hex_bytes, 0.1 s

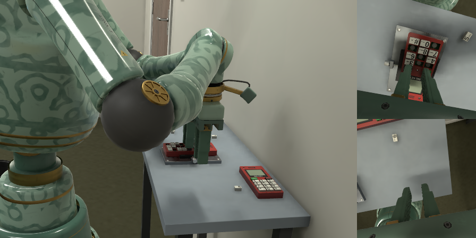R 65 317 740, 1 100 0, 19 -1 -98, 20. L 48 373 958, 0 100 0, -20 0 98, 20. Base. Camera 1196, 2 31 95, 100 -6 0

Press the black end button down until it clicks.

800800800800800800D187FD7FE82E800800800D18800800800
